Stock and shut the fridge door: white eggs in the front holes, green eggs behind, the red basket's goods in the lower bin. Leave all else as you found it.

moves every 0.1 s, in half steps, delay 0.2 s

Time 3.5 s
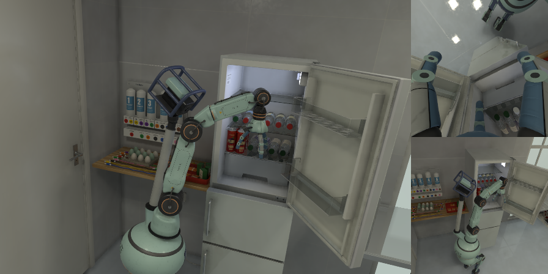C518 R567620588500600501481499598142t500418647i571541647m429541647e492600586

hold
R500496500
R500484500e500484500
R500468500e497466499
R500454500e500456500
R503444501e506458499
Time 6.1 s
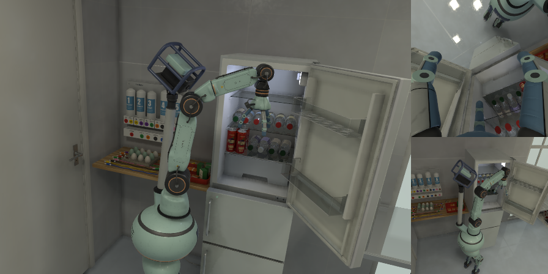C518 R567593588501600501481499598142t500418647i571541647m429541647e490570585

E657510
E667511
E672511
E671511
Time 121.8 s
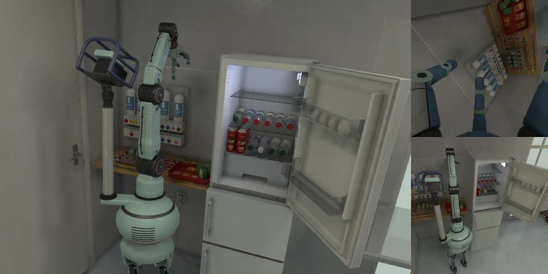C518 R464540703521575563408538485100t500446646i597556627m493504646e437570627

hold
hold
hold
hold
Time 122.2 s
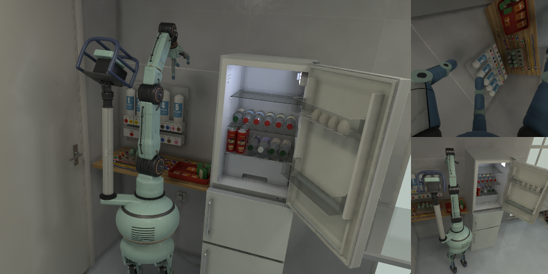C518 R464540704521575563408538485100t500446646i597556627m493504646e437570627

R491524515499498503500
R481550531495496504500
R470570540494496507500
R465582549494494507500
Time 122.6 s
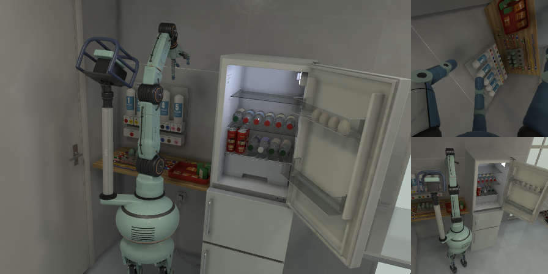C518 R463542706520575563408537485100t500446646i597556627m493504646e436570625

R465588553494494507500
R465590555493494510500
R463590554493494510500
R463590554493494510500
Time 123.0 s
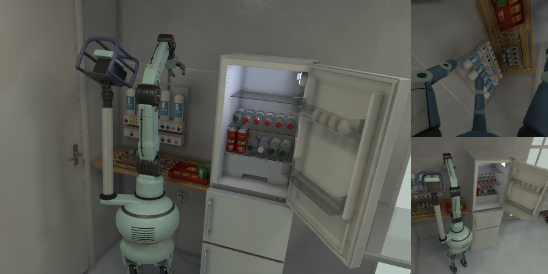C518 R456559715514579560407532480100t500446646i597556627m493504646e436570617

R465588553493492510500
R465590553493492510500
R465588553493494510500
R465590553493494508500
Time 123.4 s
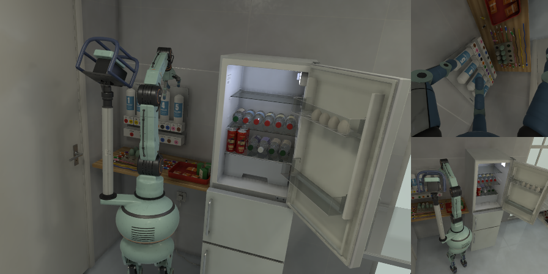C518 R448579727506583556406524474100t500446646i597556627m493504646e437570617

R465590553494494507500
R463590554495494509500
R465588553493494510500
R465590553493494510500
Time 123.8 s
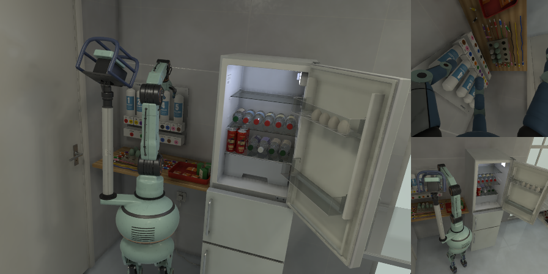C518 R440598738499586552406517469100t500446646i597556627m493504646e438570623

R465590555493494510500
R465588553493494510500
R465590553493492510500
R465590553495492509500
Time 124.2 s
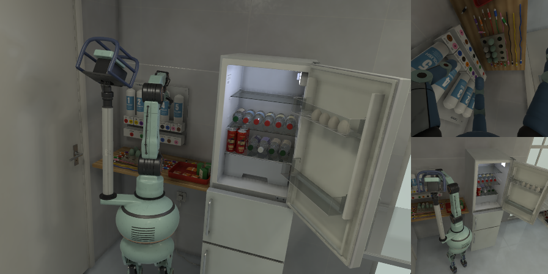C518 R432618750491588547407509465100t500446646i597556627m493504646e439570634

R465588553495494509500
R465588553495494509500
R465588553495494509500
R465588553493494510500
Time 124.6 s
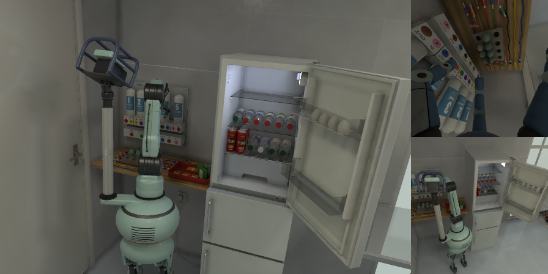C518 R424637761483589542408501460100t500446646i597556627m493504646e438573649

R465590553493494508500
R465592553493494508500
R465590553495496509500
R465590553495494509500
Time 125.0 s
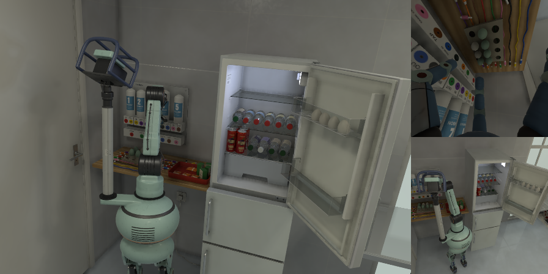C518 R415659774475590535411492455100t500446646i597556627m493504646e436582671

R465588553495494509500
R465588553495494509500
R466586550495494509500
R469582547495496509500
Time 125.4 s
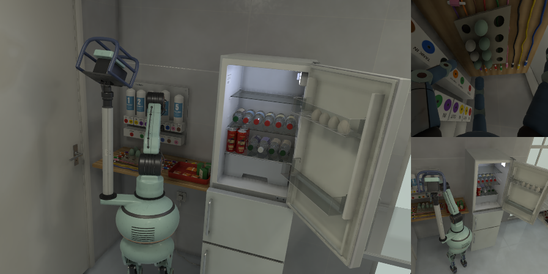C518 R408676784469590530413486453100t500446646i597556627m493504646e435592684

R474566540497496508500
R482546528498498505500
R491524513
R497508503
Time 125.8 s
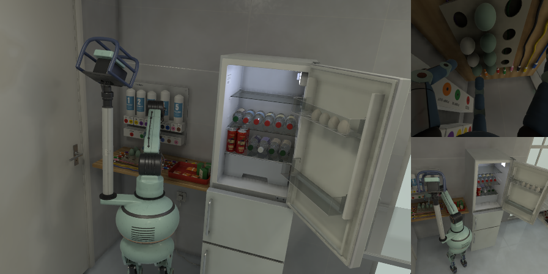C518 R401694794462589525416478450100t500446646i597556627m493504646e433607698

hold
hold
hold
R502522505498498501500
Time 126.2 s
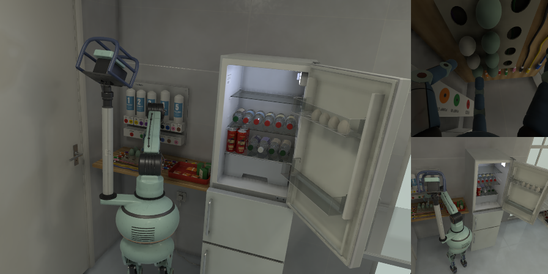C518 R399697796461589524416477450100t500446646i597556627m493504646e432610700

R505544511
R506552513
R503548507
R501546502
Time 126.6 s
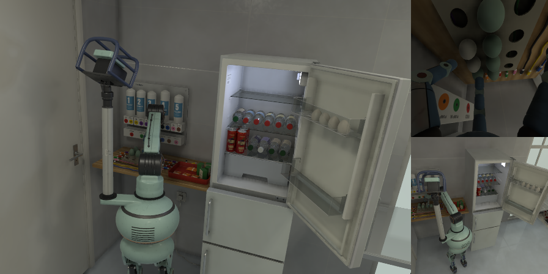C518 R400701797461589523417477449100t500446646i597556627m493504646e432613702

R500542500
R500536500
R500528500
R501522502
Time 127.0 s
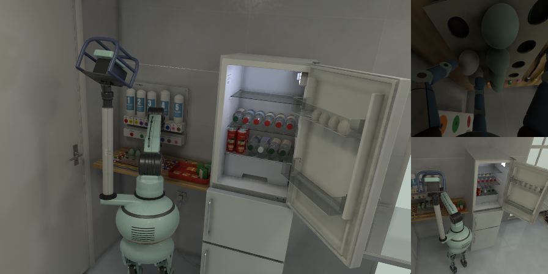C518 R400711798461589523417477449100t500446646i597556627m493504646e432618705

R503516503
hold
hold
Rm500498500
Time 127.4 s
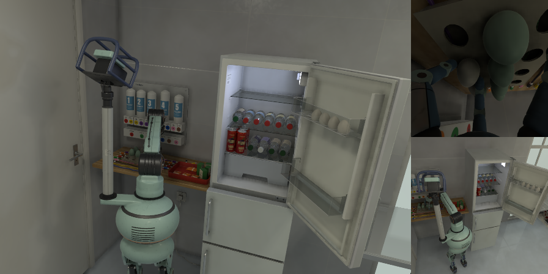C518 R401716798461589523417477449100t500446646i597556627m493505647e433621707

Rm500497499
Rt500507500m499498499
Rm501496499
Rt500506500
Rt500507499m502495499
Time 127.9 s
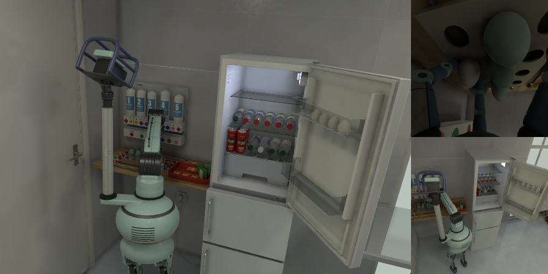C518 R401716798461589523417477449099t500449647i597556627m492505646e433621707

Rt500511499m503494499
Rt500512499m503494498
Rt500513499m504493497
Rm504492496
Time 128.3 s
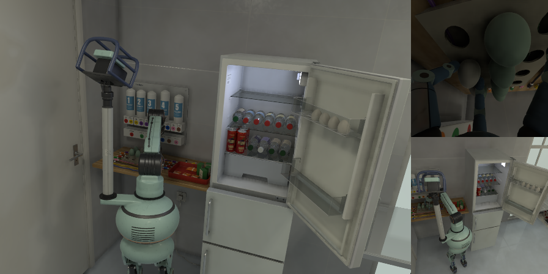C518 R401716798461589524417477449097t500452646i597556627m492505648e433621707

Rt500512498m503491496
hold
hold
R499488498
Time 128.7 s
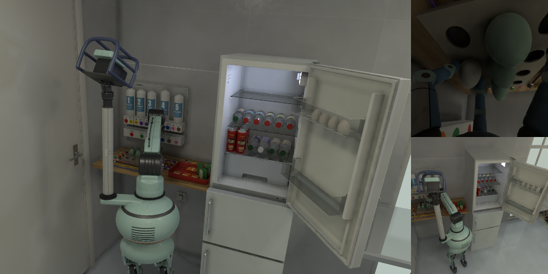C518 R401716798461589524417477449096t500453647i597556627m493506648e433621707

R499474498
R500456500
R501442502
R502424499
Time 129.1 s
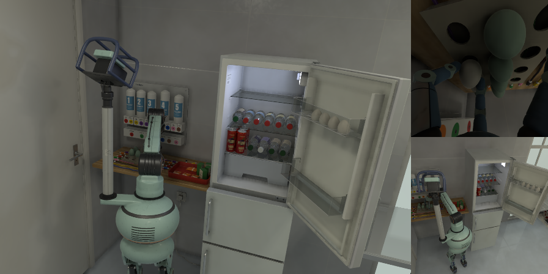C518 R401711798461589523417477449096t500454646i597556627m493507648e433618705

R504410498
R508402490503502501500
R517402479
R527406468504502500500
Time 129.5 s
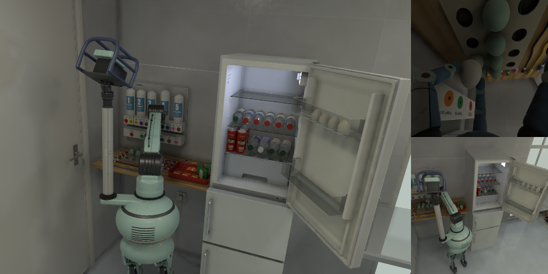C518 R401695798461589524417477450096t500454646i597556627m493507648e433612702

R535410460506504499500
R539412454508504499500
R541414451508502499500
R541414449508504499500
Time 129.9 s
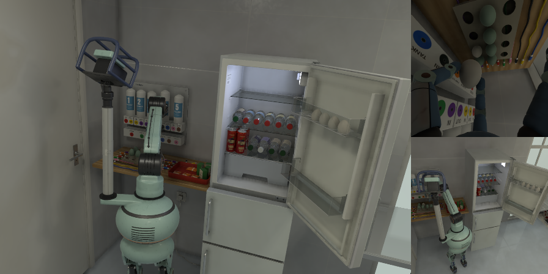C518 R408675791461588529415479451096t500454646i597556627m492507648e436598691

R541414451505504498500
R541414451505504498500
R540416452508504499500
R540416452508504499500
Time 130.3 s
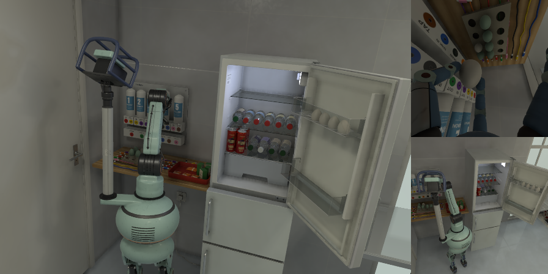C518 R417657780463586535414483452096t500454646i597556627m493507648e439585675

R541414449508504499500
R539416450506502499500
R537414451506504499500
R535414451508504499500
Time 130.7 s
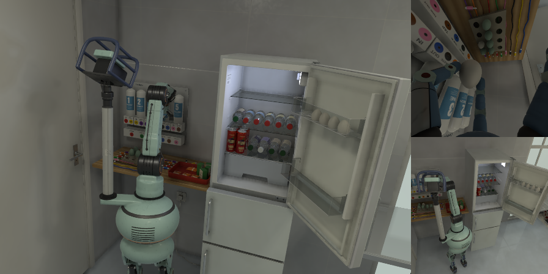C518 R426638769465584542412487454096t500454646i597556627m493507648e441577659

R534412448508504499500
R533412446508504499500
R533412446508504499500
R531416447508504499500
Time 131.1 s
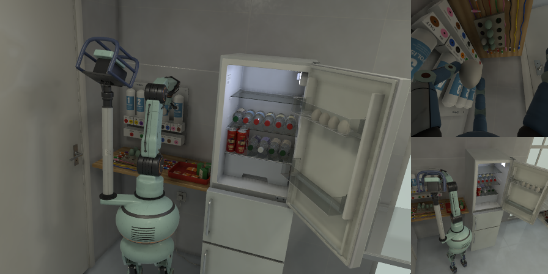C518 R433619759467581548411490456096t500454646i597556627m493507648e441572644

R529414447508504499500
R525414447508504499500
R524414445508504499500
R524414445508504499500
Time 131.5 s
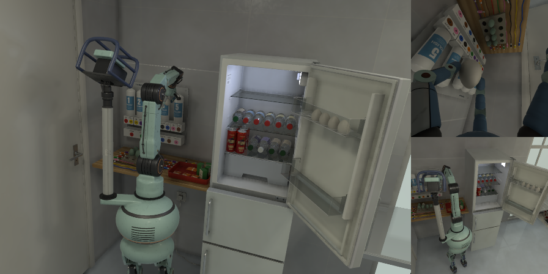C518 R440600747469578555409494458096t500454646i597556627m493507648e439570632

R521412444508504499500
R521412444506504499500
R521414444506504499500
R521414444508504499500
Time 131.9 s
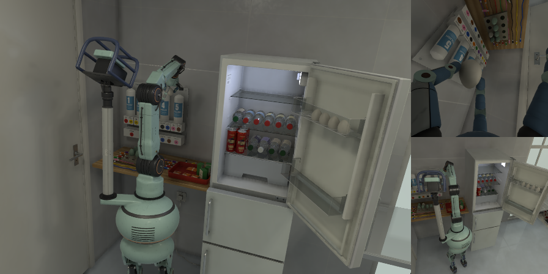C518 R445581735472575560408497461096t500454646i597556627m493507648e436570623

R521414444508504499500
R520412443508504499500
R519414445508504499500
R518418448508504499500
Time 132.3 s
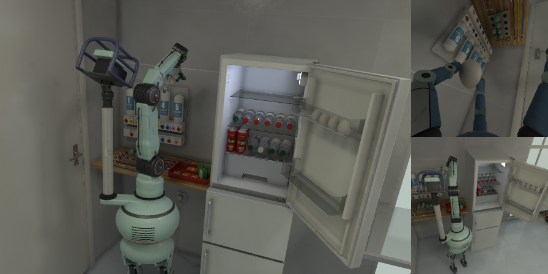C518 R450560721475571566407501464096t500454646i597556627m493507648e433570621

R517424451508504499500
R515438460506502499500
R512454473504502500500
R508476488
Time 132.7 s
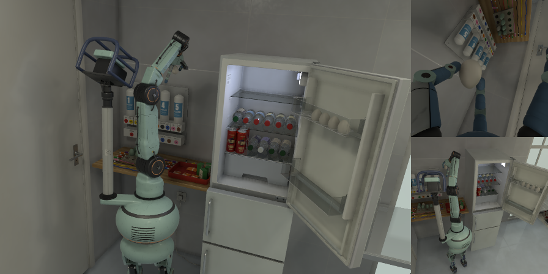C518 R454545711477567570406504466096t500454646i597556627m493507648e433570624

R503492497
hold
hold
B498499499
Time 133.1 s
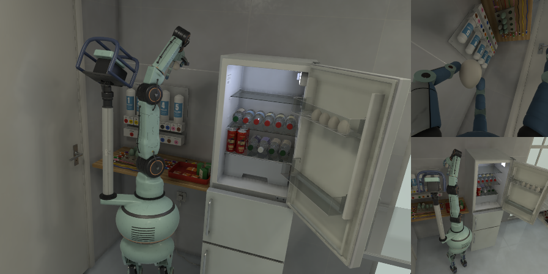C518 R455540709478566571406504467096t500454646i597556627m493507648e435570628

B491498495
B481496490
B471494485
B462491481
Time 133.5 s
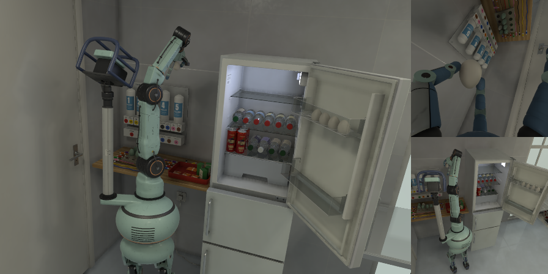C518 R456540708478567571405504468096t500454646i597556627m493507648e436570626

B454490477
B448489473
B442487470
B437486467
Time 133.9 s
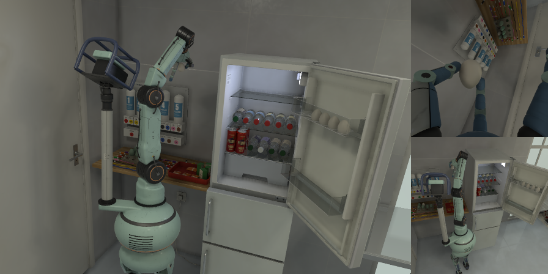C518 R465540688483566573404504474096t500454646i597556627m493507648e439570611

B434486466
B433486466
B433486466
R498500501 B435487466
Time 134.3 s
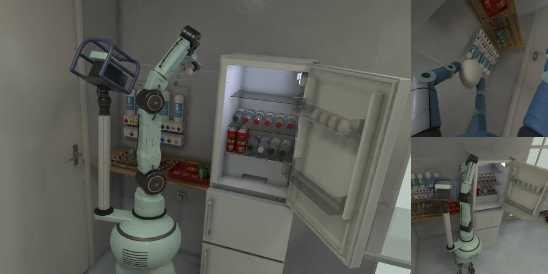C518 R478540653491566574401504484096t500454646i597556627m493507648e444570577

B438487467
B443488470
B447489473
B454490476
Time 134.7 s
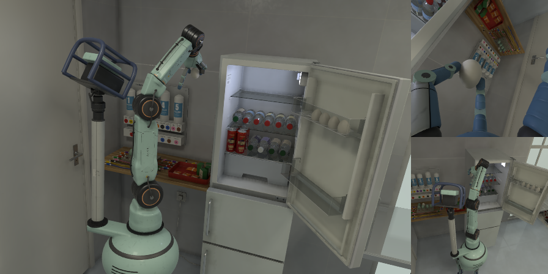C518 R486540625497566575400504493096t500454646i597556627m493507648e445570556

B462492480
B472494485
R500502508500500500500 B482496491
B492497495
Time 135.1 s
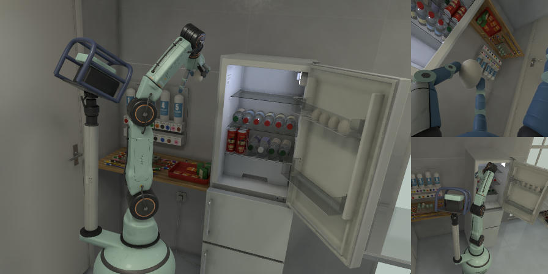C518 R489540603503566575400504500096t500454646i597556627m493507648e444570535

B501497495
B509494488
B517488476
B525482464
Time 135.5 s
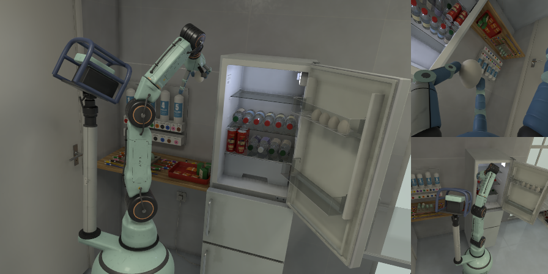C518 R491540599504566575400504502096t500454646i597556627m493507648e444570530

B532476453
B537471444
B542467436
B546464431
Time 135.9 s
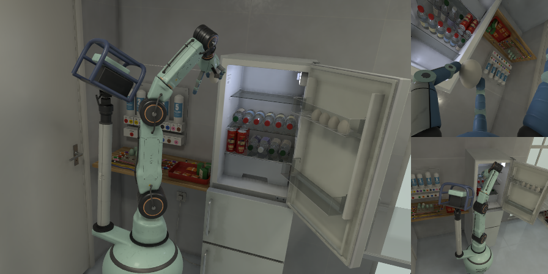C518 R515540602515566574401504516096t500454646i597556627m493507648e459570540

B548461427
B550459424
B550460425
B549461426
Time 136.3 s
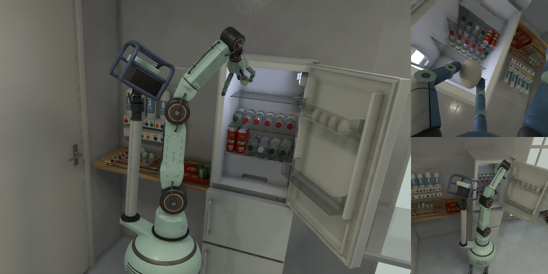C518 R548540600528566570406504534096t500454646i597556627m493507648e478570548

B546463430
B542467436
B538470442
B533475451
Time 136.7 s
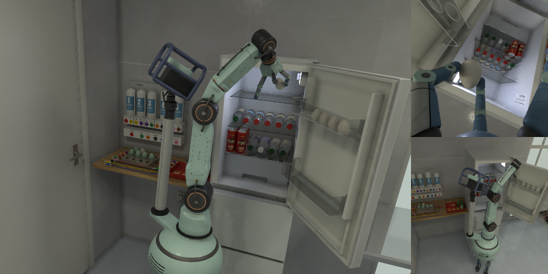C518 R585540590542566562416504554096t500454646i597556627m493507648e505570554

B526481461
B518487473
B511492484
hold
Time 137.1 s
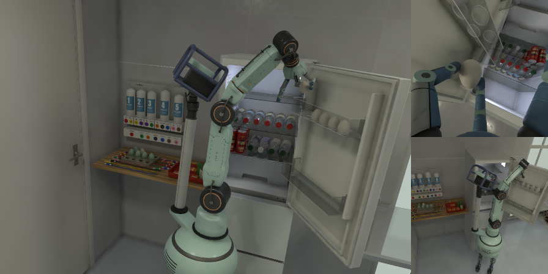C518 R607541579550566556424503565096t500454646i597556627m493507648e524570555

hold
hold
hold
hold
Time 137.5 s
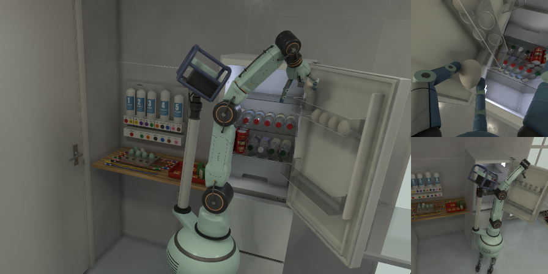C518 R608540577551566555425504566096t500454646i597556627m493507648e528570554

R512510523497500506500
R518522544495500514500
R518534544494500518500
R513542531494502522500
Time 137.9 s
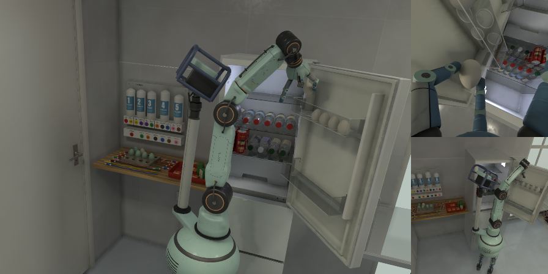C518 R610543581548570553425502566096t500454646i597556627m493507648e530570553

R507546515494502522500
R502544504496500520500
R496538500496500518500
R496534500497500516500
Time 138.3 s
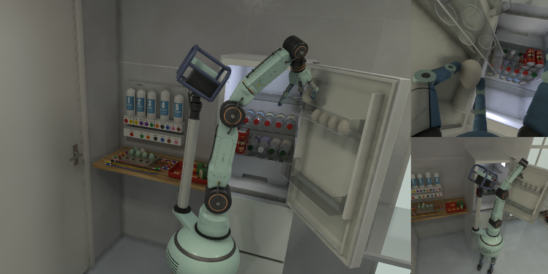C518 R611551586539577550426494567096t500454646i597556627m493507648e532570553

R498530502497500514500
R498524502497500510500
R496522502497500508500
R496520502497500508500
